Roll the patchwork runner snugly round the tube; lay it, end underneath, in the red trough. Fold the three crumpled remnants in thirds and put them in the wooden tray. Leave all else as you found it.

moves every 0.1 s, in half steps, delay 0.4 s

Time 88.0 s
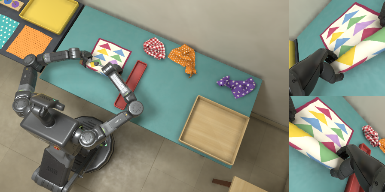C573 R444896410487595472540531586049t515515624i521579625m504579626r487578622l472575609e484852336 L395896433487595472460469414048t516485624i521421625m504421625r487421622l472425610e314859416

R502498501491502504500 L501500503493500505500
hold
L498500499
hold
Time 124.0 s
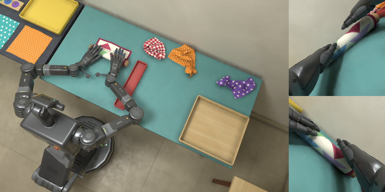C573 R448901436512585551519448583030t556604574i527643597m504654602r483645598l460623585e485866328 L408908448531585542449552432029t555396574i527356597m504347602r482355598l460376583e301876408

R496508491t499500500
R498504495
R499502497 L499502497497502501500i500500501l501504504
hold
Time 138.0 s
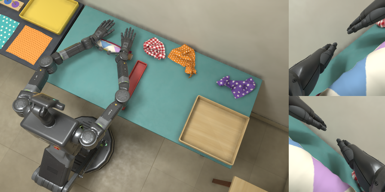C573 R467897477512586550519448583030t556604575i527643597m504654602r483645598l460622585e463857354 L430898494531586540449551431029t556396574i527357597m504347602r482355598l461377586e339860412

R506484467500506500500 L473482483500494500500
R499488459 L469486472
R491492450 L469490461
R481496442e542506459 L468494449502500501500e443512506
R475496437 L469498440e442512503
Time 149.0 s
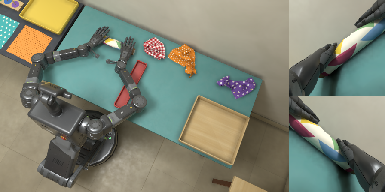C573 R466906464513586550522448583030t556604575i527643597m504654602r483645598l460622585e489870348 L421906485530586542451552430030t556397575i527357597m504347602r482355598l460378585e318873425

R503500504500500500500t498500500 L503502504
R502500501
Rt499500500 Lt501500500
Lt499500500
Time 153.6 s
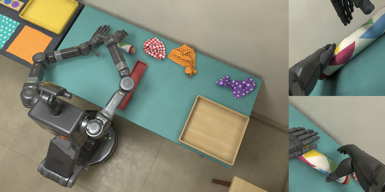C573 R454881471503600506539493592096t518490624i521607624m504608625r487609621l471605601e471844372 L423906488530586542451552430028t551395574i527357597m504347602r482355598l460378585e321873426

hold
hold
hold
Rt500500501
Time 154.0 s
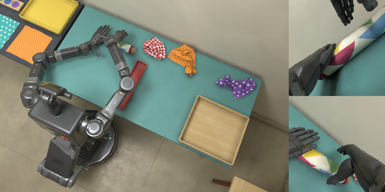C573 R454881471503600506539493592096t515488622i521606624m504607625r487607621l472605602e471844372 L423906488530586542451552430028t551395574i527357597m504347602r482355598l460378585e321873426

hold
Rt500503501i500497501m500496500r500496500l500498501 Lt501500500
R496498500t500502501i500498501m500497500r500498500l500499500
R492500502497502501500t500505501i500497501m500499500r500499500
R483502507496504503500i500497501m499500500r500497500l500498501
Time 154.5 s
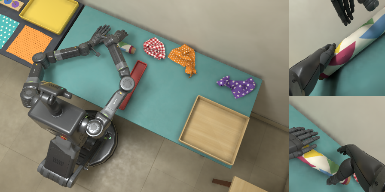C573 R454881471503600506539493592096t515488623i521606624m504607625r487607621l472604602e471844372 L423906488530586542451552430028t550395574i527357597m504347602r482355598l460378585e321873426

R476504510494504503500t500508502i500496501m500498500r500493500l501495503
R474508511494504503500t499504500i500496500m500496500r500497500 Lt500500501
R474508511494504503500t499504500i500496500m500495500r500495500l500500501
R480512507495504502500i500497499m500495500l500499501
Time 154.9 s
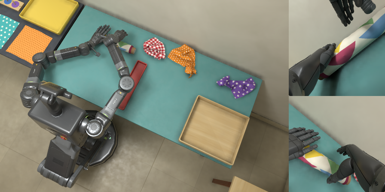C573 R453881472503600505540494592096t516492624i521603625m504604625r487605621l472603603e470843372 L423906488530586542451552430028t551395574i527357597m504347602r482355598l460378585e321873426

R486514504t500501500i500497500m500495500r500496500l500497501 Lt500501501
R495518502t500502500i500499500m500499500
R496520498t500499500i500499500m500499500l500501499
R499522497t500501500m500499500r500499500l500500501 Lt499500501
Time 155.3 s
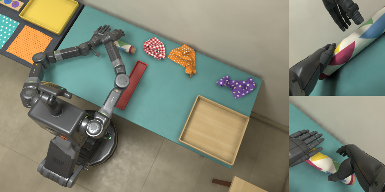C573 R448883474500600501542499591086t515498625i521597626m504600625r488598621l472599605e464843376 L423906488530586542451552430028t551395574i527357597m504347602r482355598l460378585e321873426

R501522498t500505500i500497500m500497500r500498500l500499501 Lt500501501
R501522498t500502500i500498500m500497500
R499522497t500503500i500497500l500498501e497506501 Lt499500501
R499520497t500499500i500499500m500498500
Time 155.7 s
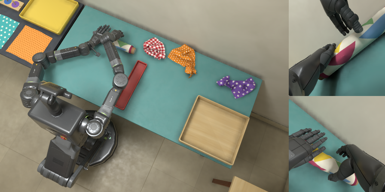C573 R446887475500600500543500590083t515498625i521595625m504597625r488595621l472597606e461845377 L423906488530586542451552430028t551395574i527357597m504347602r482355598l460378585e321873426

R501516498r500499500
R501514498
R499510497 Lt501500500
hold
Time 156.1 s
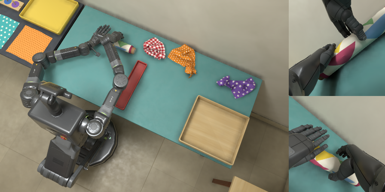C573 R446892475500600500543500590076t515502625i521592625m504594625r488594621l472595607e461847377 L423906488530586542451552430028t550395575i527357597m504347602r482355598l460378585e321873426

hold
R501498498
Lt500501501
hold
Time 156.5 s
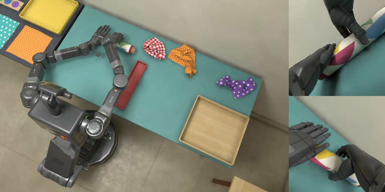C573 R446895475500600500543500590077t515501625i521592625m504593625r488593621l472594607e461848377 L423906488530586542451552430028t551395574i527357597m504347602r482355598l460378585e321873426

hold
Rt500503500i500496500m500496500r500496500l500497501
Rt500508500i500490500m500490500r500490500l500491502 Lt499500501
Rt500511500i500488500m500488500r500488500l500490502
Rt500510500i500488500m500488500r500488500l500488501
Rt500510500i500489500m500489500r500489500l500489500 Lt500501500
Rt500509500i500495500m500495500r500495500l500497500
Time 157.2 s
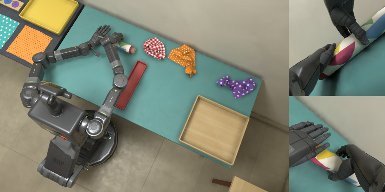C573 R446895475500600500543500590075t515502625i521591625m504592625r488592621l472593608e461848377 L423906488530586542451552430028t551395574i527357597m504347602r482355598l460378585e321873426

Rt500500499i500495500m500495500r500496500l500497500 Lt501500500
Rt500504499i500497499m500498499r500495500l500496500 Lt499499501
Rt501511499i500494499m500497499l500495500
Rt501518499i500491499m500495499r500495500l500496500 Lt500501501
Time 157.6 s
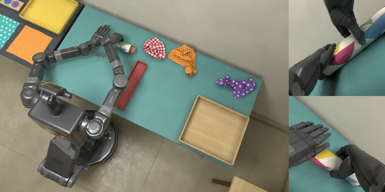C573 R446895475500600500543500590050t515512625i521577626m504577625r488577622l472578610e461848377 L423906488530586542451552430028t550395574i527357597m504347602r482355598l460378585e321873426

Rt500517498 Lt500501500
Rt500517498r500497499 Lt502501500
Rt500518498i500491498m500495499r500496499l501498500
Ri500490498 Lt501501501
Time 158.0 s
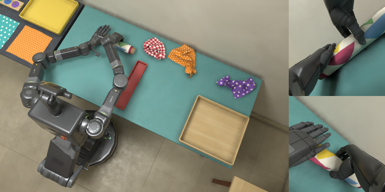C573 R446895475500600500543500590050t516510624i521575625m504575625r487574622l472574610e461848377 L423906488530586542451552430027t551394574i527357597m504347602r482355598l460378585e321873426

Rr500497499 Lt501501501
hold
Rt500519498 Lt500500501
Rr500498500 L501498498500500500500
L499496497t501501500
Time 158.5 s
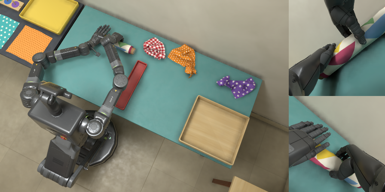C573 R446895475500600500543500590049t516510625i521575626m504575625r487573622l473570610e461848377 L422906488530586542451552430028t551395574i527357597m504347602r482355598l460378585e321873426

L498494499
L497490501
L496484500t499500500
L489478499t502500500
L479476500499500502500t504500500
L467478503498498504500
L454478505498498504500
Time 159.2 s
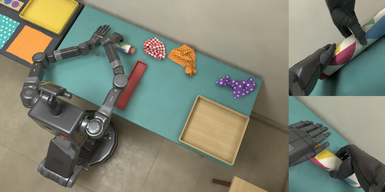C573 R446895475500600500543500590049t516510625i521575626m504575625r487574622l473570610e461848377 L422905488530586542451551430029t551396574i527357597m504347602r482355598l460378585e320872426

L447480506495498504500
L440480506494498503500t501500500
L438480505494496503500e453470500
L439478504495496504500t499500500
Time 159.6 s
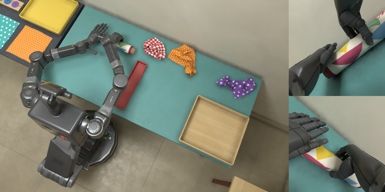C573 R446895475500600500543500590049t516510625i521575626m504575625r487574622l473570610e461848377 L417901489528587541451550429029t555396574i527357597m504347602r482355598l460378585e317870426

L442474498494498506500t497499500
L447472490492500507500t499500500
L451466478489500508500t499500500
L456460467485500510500t501500500
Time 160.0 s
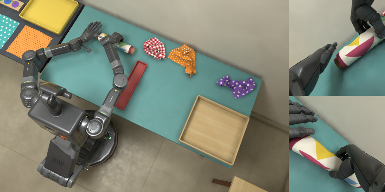C573 R446895475500600500543500590049t516510625i521575626m504575625r487574622l473570610e461848377 L405898490526589539451546426029t557396574i527357597m504347602r482355598l460378585e307866426

L458454459484502512500
L460454456484502512500
L461454454483502511500
L463454455483502511500
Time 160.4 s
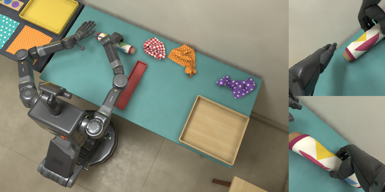C573 R446895475500600500543500590049t516510625i521575626m504575625r487574622l473570610e461848377 L394893488521592534450540423029t555396574i527357597m504347602r482355598l460378585e298860425

L461452454483502511500
L461452454485502510500e475464491
L464456458485502510500
L468462462485502510500
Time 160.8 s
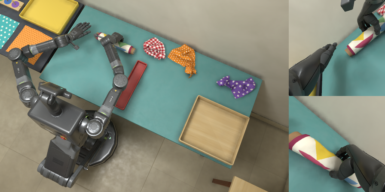C573 R446895475500600500543500590049t516510625i521575626m504575625r487574622l473570610e461848377 L386884479515596523446527420029t556396574i527357597m504347602r482355598l460378585e291852424

L476468469489502508500
L483476477493500505500
L490486485495500504500
hold
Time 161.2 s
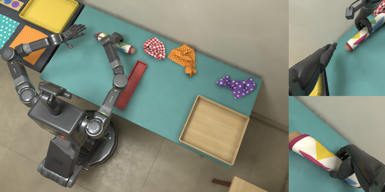C573 R446895475500600500543500590049t516510625i521575626m504575625r487574622l473570610e461848377 L378876470508599512444515419029t556396574i527357597m504347602r482355598l460378585e286846422

hold
hold
hold
hold
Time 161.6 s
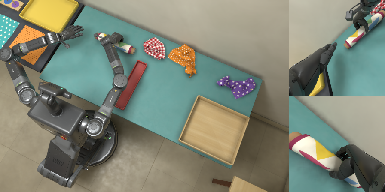C573 R446895475500600500543500590049t516510625i521575626m504575625r487574622l473570610e461848377 L375872466505600507443509418029t556396574i527357597m504347602r482355598l460378585e284843421

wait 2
R500494496 L502496496
R500488496
R501480498
R501472498
R499470497
R500470496 L501498498
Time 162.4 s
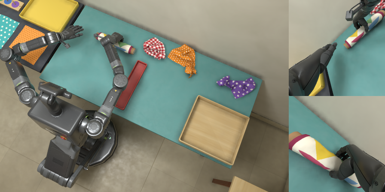C573 R446895475500600500543500590049t516510625i521575626m504575626r487574622l473570610e461848377 L375872466504600507443508418029t556396574i527357597m504347602r482355598l460378585e284843421

R502470496
R502472496
R501474498
R499478497
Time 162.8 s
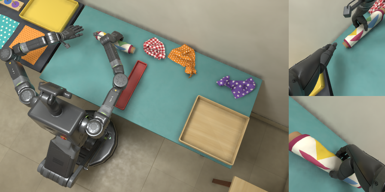C573 R446890475500600500543500590049t516510625i521575626m504575626r487574622l473570610e461847377 L375872466504600507443509418029t556396574i527357597m504347602r482355598l460378585e284843421

R501480498
R502486496
hold
hold
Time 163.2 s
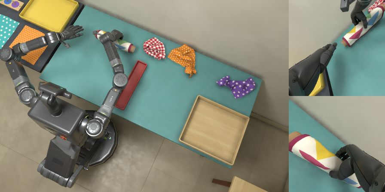C573 R446886475500600500543500590049t516510625i521575626m504575626r487574622l473570610e461844377 L375872466504600507443508418029t556396574i527357597m504347602r482355598l460378585e284843421

hold
hold
hold
hold
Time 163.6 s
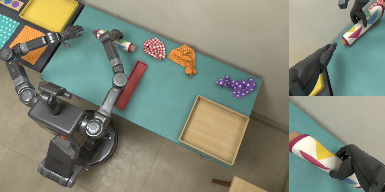C573 R446884475500600500543500590049t516510625i521575626m504575626r487574622l473570610e461843378 L375872466504600507443508418029t556396574i527357597m504347602r482355598l460378585e284843421

hold
hold
hold
hold
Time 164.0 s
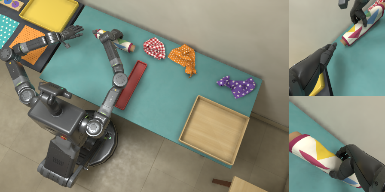C573 R446884475500600500543500590049t516510625i521575626m504575626r487574622l473570610e461843378 L375872466504600507443508418029t556396574i527357597m504347602r482355598l460378585e284843421

hold
R499494481502494501500
R497492467502488501500
R494488447504480500500
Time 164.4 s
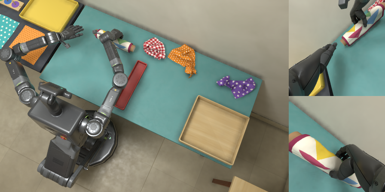C573 R446884475500600500543500590049t516510625i521575626m504575626r487574622l473570610e461843378 L375872466504600507443508418029t556396574i527357597m504347602r482355598l460378585e284843421

R491484436504474500500e567504459
R489484431504472500500e568502455
R489484431503470499500
R492486434503470499500
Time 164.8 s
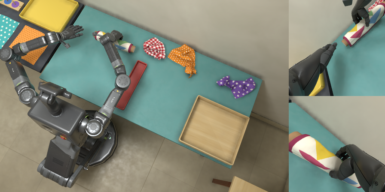C573 R446883471500600501538499592049t516510625i521575626m504575626r487574622l473570610e465844375 L375872467504600507443508418029t556396574i527357597m504347602r482355598l460378585e284843421

R496488436504470500500
R501490439504470502500
R503492443505470503500t499505500i500498500m500499500l500503500
R507492449505470503500t500511499i500496499m500498499r500495500l500501500
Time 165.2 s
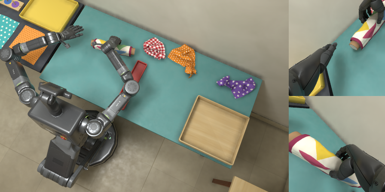C573 R444881459501600504519496598049t516510625i521575626m504575626r487574622l473570610e479845366 L375872466504600507443508418029t556396574i527357597m504347602r482355598l460378585e284843421

R508498452505472503500t500517498i500493499m500496499
R511498454505472503500t501517498i500492499m500495499r500496500l500498500
R513500455505470503500t500512498i500493499m500494499r500496500l500496500
R512500456505472503500t499496502i500504501m500501501r500504500l500504499e528504452
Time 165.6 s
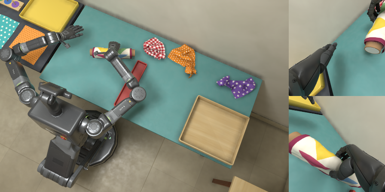C573 R444879447499600508499492600049t515511625i521575626m504575626r487573622l473571610e489847357 L375872466504600507443509418029t556396574i527357597m504347602r482355598l460378585e284843421

R509498471504482502500t499492502
R503498486502492501500i500506501l500505500
hold
hold
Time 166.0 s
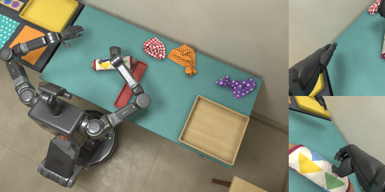C573 R446879439495599511479488597022t516530622i521565624m504568624r487567622l473569610e496850347 L375872466504600507443508418029t556396574i527357597m504347602r482355598l460378585e284843421

hold
hold
hold
hold
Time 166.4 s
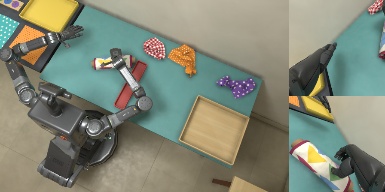C573 R446879436494599512474487596035t515522625i521572626m504572626r487573622l472575609e498850343 L375872466504600507443508418029t556396574i527357597m504347602r482355598l460378585e284843421

hold
Rt500497500i500503500m500503500r500503500l500503500
Rt500491500i500509500m500509500r500508500l500508500
Rt500486500i500513500m500514500r500513500l500513500
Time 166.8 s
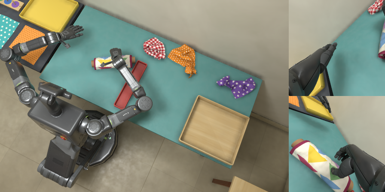C573 R446879436494599512474487596035t515522625i521572626m504572626r487573622l473575609e498850343 L375872466504600507443508418029t556396574i527357597m504347602r482355598l460378585e284843421

Rt500483500i500516500m500516500r500515500l501512499
Rt500483500i500517500m500517500r500517499l501511497
Rt500483499i500514500m500517499r500517499l500513494
Rt500486498i500514498m500515499r500515500l499511495
